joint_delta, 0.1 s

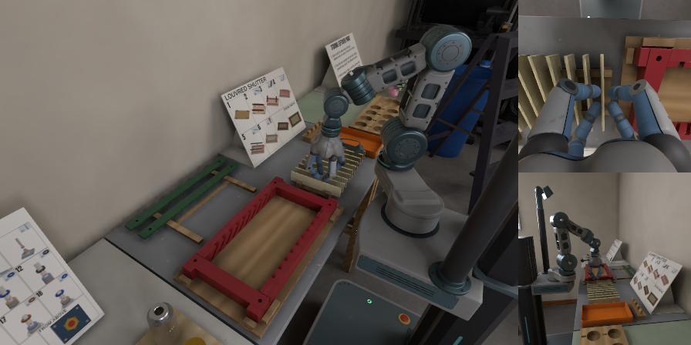R joints 56 -81 -14 144 0 49 -20, 349 -46 81, 1 0 -100, 70 71 1, 23, tips 0 -23 155, 19 0 155, 0 19 155, -21 0 155. Torso joints 584. Base. Camera 84 774 696, 43 -68 -59, -84 -54 1

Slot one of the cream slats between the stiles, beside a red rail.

R501504511513501476494477t500513494i481500490m500481490r518500490 B500500500
